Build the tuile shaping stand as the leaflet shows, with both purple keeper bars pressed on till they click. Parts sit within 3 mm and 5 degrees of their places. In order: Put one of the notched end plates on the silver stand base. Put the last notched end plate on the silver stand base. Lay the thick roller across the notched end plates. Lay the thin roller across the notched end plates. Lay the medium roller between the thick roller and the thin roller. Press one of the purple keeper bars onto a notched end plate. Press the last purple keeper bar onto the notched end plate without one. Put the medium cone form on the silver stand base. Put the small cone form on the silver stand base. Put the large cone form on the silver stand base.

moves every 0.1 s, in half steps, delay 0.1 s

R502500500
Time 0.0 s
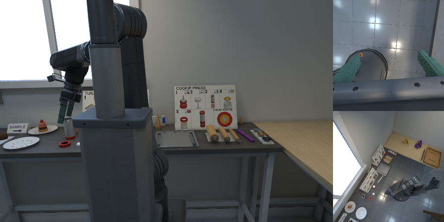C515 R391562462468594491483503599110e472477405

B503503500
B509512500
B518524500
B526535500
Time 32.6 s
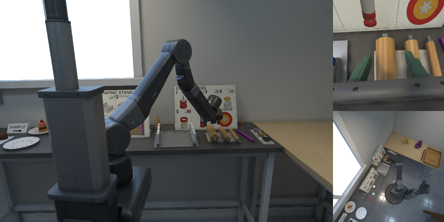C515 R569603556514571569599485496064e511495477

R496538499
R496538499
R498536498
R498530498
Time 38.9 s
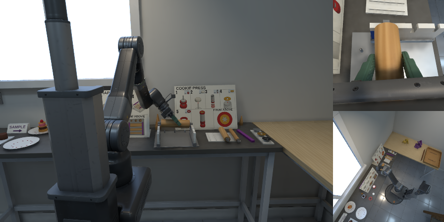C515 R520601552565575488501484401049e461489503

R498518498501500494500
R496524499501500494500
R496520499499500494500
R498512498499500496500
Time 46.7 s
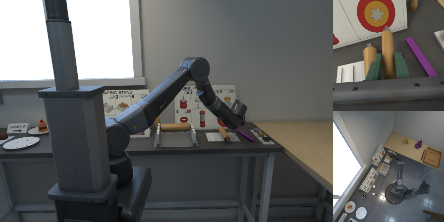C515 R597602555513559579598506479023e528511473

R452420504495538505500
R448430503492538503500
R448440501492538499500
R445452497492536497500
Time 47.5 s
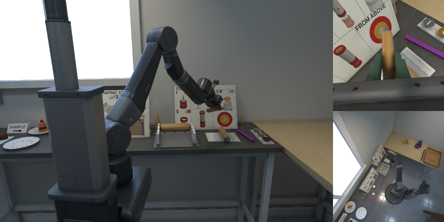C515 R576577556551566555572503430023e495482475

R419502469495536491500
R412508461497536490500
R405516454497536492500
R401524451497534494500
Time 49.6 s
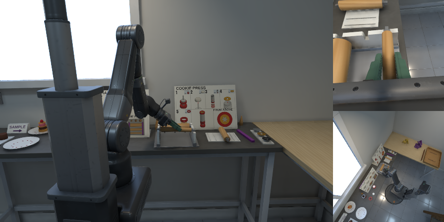C515 R519599523578563500500499400023e463479489

R504512499
R504512497500500498500
R500512498
R498512498501500494500
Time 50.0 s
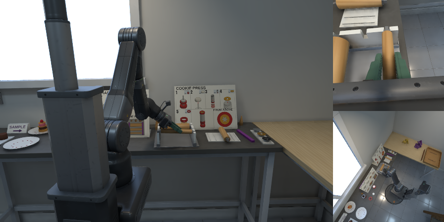C515 R520601523578562499500499400023e464481491

R496514499501500492500
R496514499
R498512498499500496500
hold
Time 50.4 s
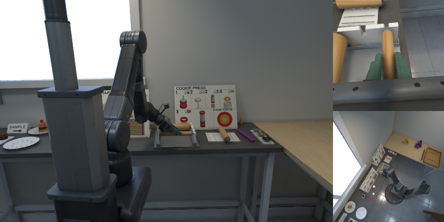C515 R519604523581559500500499400023e465484495

hold
hold
R500500498500500502514
R500500498500500500510
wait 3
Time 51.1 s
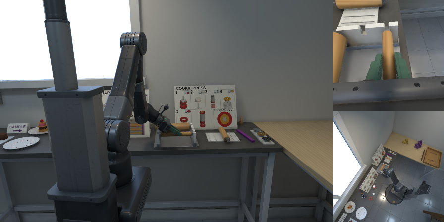C515 R519605523582558499500499400023e465485497

hold
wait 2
R500482498
R504462501
R520450513496492501500
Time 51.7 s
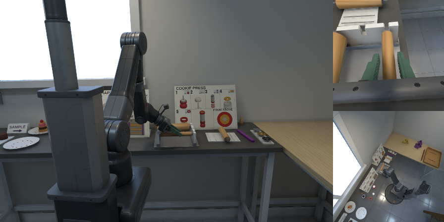C515 R519604523582558499500498400033e465484496

R540448531494482501500
R560448544492472501500
R572446553492468501500
R576448556492466501500
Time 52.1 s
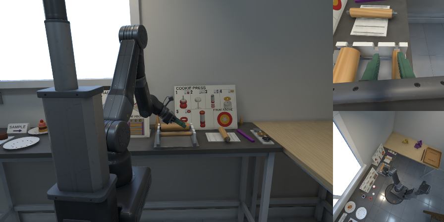C515 R529592530580559508515494401033e469477484

R576452558494466501517
R578456558496466503500
R580460558497466504500
R578466554499464506500
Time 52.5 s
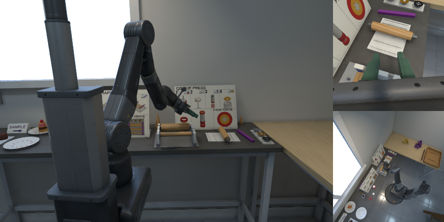C515 R546582543575561525538490408050e477476478

R575472548499462508500
R570478539501464510500
R563484534503464510500
R556492525505464509500
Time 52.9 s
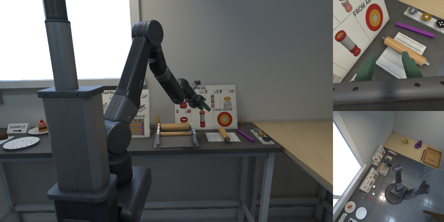C515 R560578552564565540559492420050e483477475

R551500519506464511500
R548508512506464511500
R543516508505464509500
R539524505505464507500
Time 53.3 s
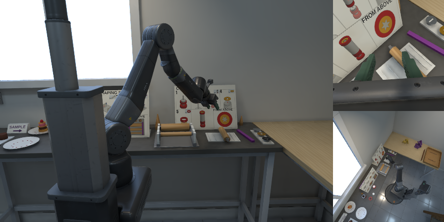C515 R572578556546568557578499437050e495481473

R534536501505462505500
R532546498504462503500
R530554496504464501500
R524560497502464498500
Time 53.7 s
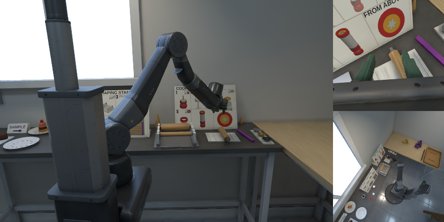C515 R580586557526568569592504461050e508490472

R520562495501466496500
R515556494499472496500
R511548492499476496500
R507538495499482496500
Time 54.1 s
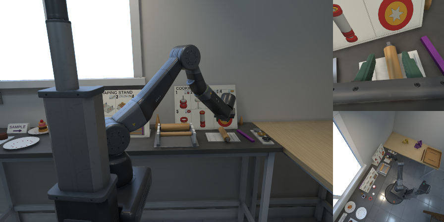C515 R585599556510567574599503484050e521502473

R503530496499486496500
R499518496
R500504498
hold
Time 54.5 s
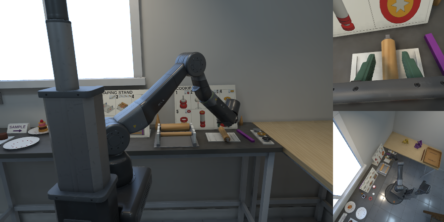C515 R587606555504567574600500495050e526508474

hold
R498512498
R497524496
R496534497500498502500
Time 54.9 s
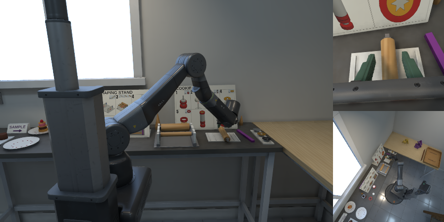C515 R587608555504567574600500495050e526509474

R496534499
R498532498
R498524498
R498516498
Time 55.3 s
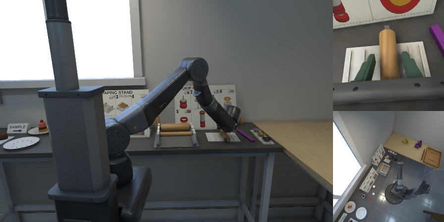C515 R587615555502567574600501496050e529514476

R498512498
hold
hold
hold
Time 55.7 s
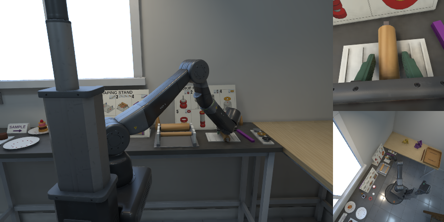C515 R586617555503567574600501495050e529515476

R498498498500500500460
R498498498500500500460
R498498498500500500460
hold
R498496498502500498464
hold
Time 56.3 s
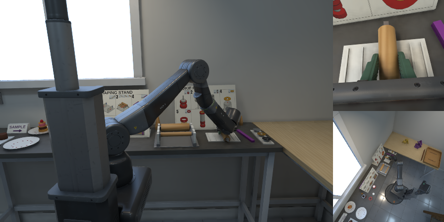C515 R586617555502567574600502495035e529515476

R498498498500500500500
R500498500
hold
hold
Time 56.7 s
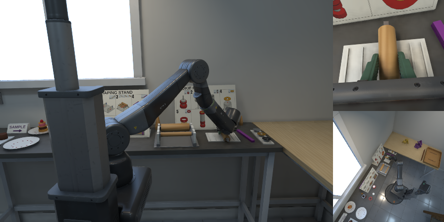C515 R586617555503567574600501495035e529515476

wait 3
R498480498500502500500
R496462499500504502500
R490448501501512504500
R482444504501522506500
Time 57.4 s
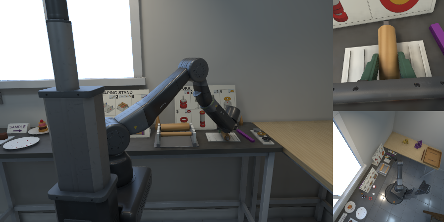C515 R586614555503567574600502494035e528513476

R471436510501528508500
R465430511501532508500
R461428511501536506500
R457428510501536504500
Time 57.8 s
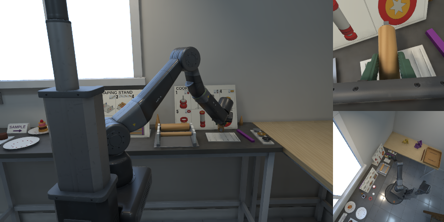C515 R582601557514567573597507475035e518501476

R455434510498536502500
R455440508496536501500
R454452506496536497500
R454460502495534495500
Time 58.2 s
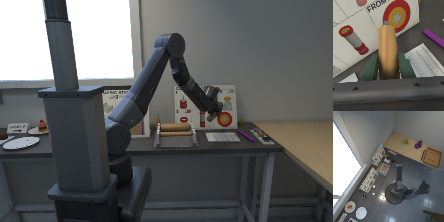C515 R573588560531568566586509450035e502488476

R451472496493534495500
R446480491493536493500
R440490486493536493500
R433496481493534491500
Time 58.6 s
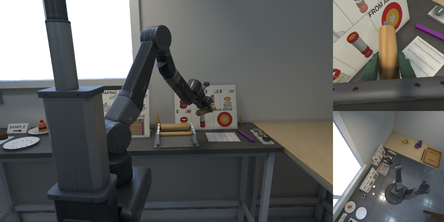C515 R563581560550569552571503429035e489481478

R424502476495534493500
R415508471495536495500
R410514464497536496500
R408522458498536498500
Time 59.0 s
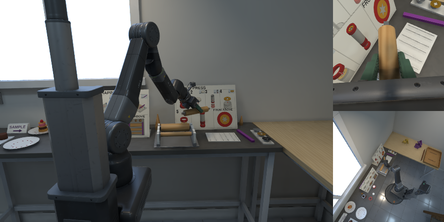C515 R548582555565568535550497413035e477477480

R413530453500536502500
R419536450503536504500
R433540451503534506500
R445540455501532508500
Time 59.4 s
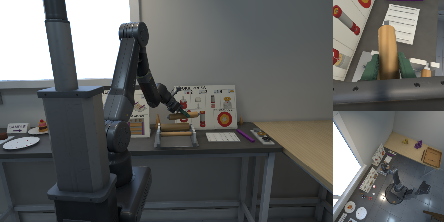C515 R529588546572568517526497403035e466477484

R461538463501526508500
R472534470501522506500
R481528476501516504500
R488522485502510502500
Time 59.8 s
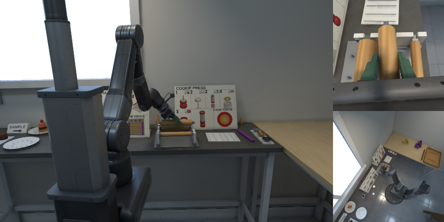C515 R520596538571571504506499400035e462479489

R495512493500506502500
R497504496
R498498498500500500500
hold
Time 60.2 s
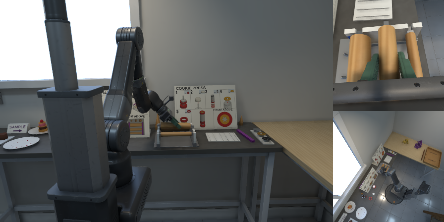C515 R519599536570572500500499400035e462480491

R500498498
hold
R500504498
R502508498
R504510497
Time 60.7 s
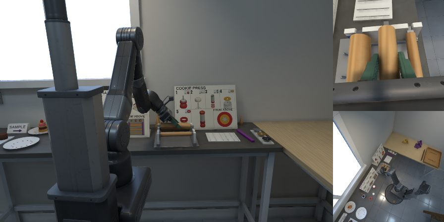C515 R519599536570571500501500400035e462480491

R506510497
R504510497500500498500
R500512498499500496500
R498516498501500494500
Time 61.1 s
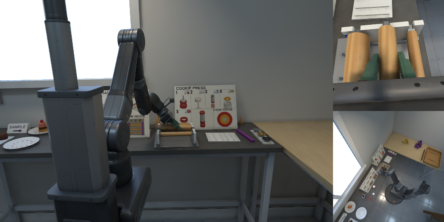C515 R520602536570571500501499400035e463482493

R496518499501500494500
R496518499499500494500
R498512498
hold
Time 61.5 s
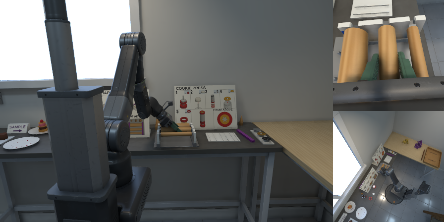C515 R520606536574568500500499400035e464485498

hold
R500502498
R500502498502500500514
R500502498502500500510
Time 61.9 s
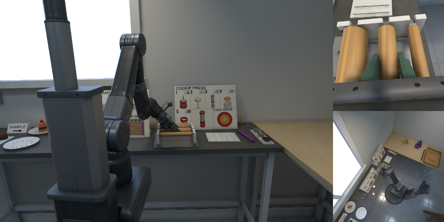C515 R519606536574567500500499400035e464486498

hold
hold
hold
hold
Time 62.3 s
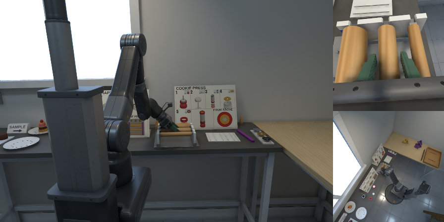C515 R520607536574567500500500400045e464486499

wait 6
R502482498
R506462499500498500500
R525450505500492498500
R548450512497484496500
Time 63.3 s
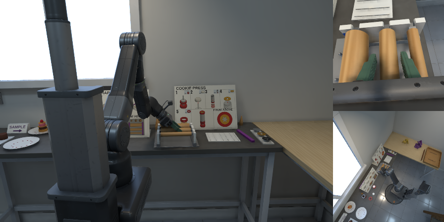C515 R520603536574567501501500400045e464484496

R572452523497478496500
R587452531497472496500
R593456534497470496500
R594462538497468496506
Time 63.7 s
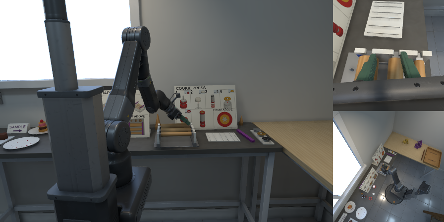C515 R537592542575565512519497402045e473480486

R592468540498468498500
R594472540500468500500
R594476542502468502500
R594480540504466503500
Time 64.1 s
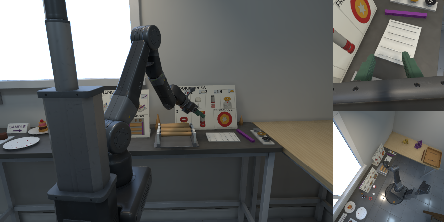C515 R554586549571565526538495408051e481480483

R590486536505464505500
R587492531507464507500
R580498526507464509500
R575502518507462507500
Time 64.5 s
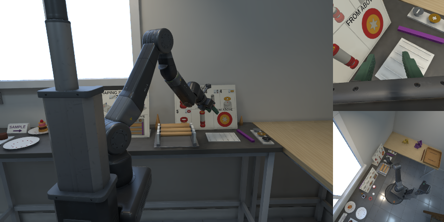C515 R574584557560566545560500420051e494485480

R568506511507462507500
R566510507509464505500
R563518502508464503500
R560526498506462503500
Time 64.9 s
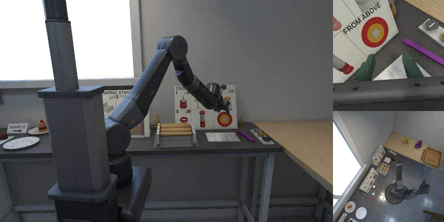C515 R591586560540566563581507441051e512496476

R558534494506462501500
R554540493506464497500
R550544493505464495500
R547546492503464496500
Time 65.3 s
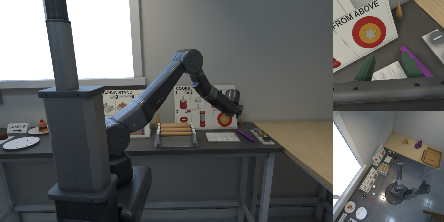C515 R602593559524564573592509462051e524507474

R545548488503464494500
R539546487501466492500
R531540488501472492500
R524534487501476494500
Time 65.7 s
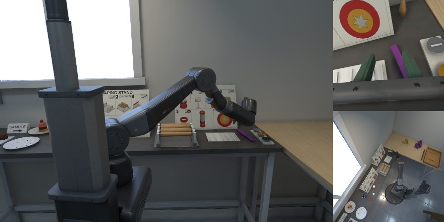C515 R613605557505562578599504491051e540530471

R517528488501482494500
R511522488501488496500
R503510494
R500502498500498498500
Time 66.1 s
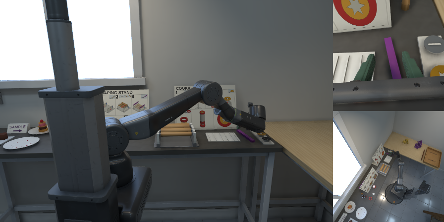C515 R616610555498562579600501502051e543538470

hold
hold
hold
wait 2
R496496499
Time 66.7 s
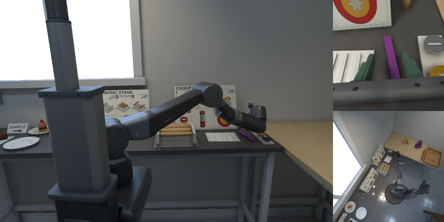C515 R617611555498562578600500503051e544539470

hold
hold
hold
R498508498
R496520499
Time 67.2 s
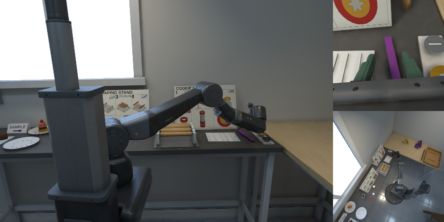C515 R616611555498562578600500503051e543539470

R496526501502500500500
R498526500
R498524498
R498520498
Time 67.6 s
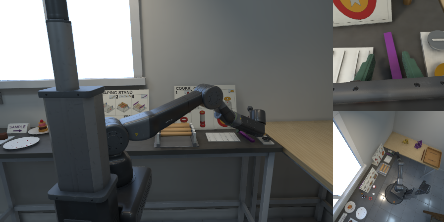C515 R616616556498561579600500503051e544542471

R498512498
R498508498
hold
hold
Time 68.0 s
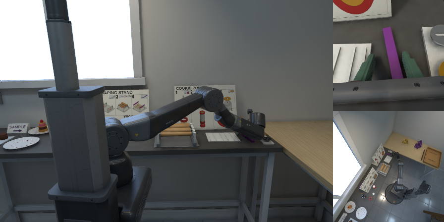C515 R616620555498561579600500503051e545544471

R498498498500500500460
R498498498500500500460
R498498498500500500460
R498498498500500500460
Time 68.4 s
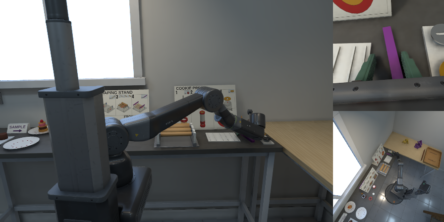C515 R616620555498561579600500503037e545545471

R498498498500500500474
hold
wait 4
R492480499
R486464500500498500500
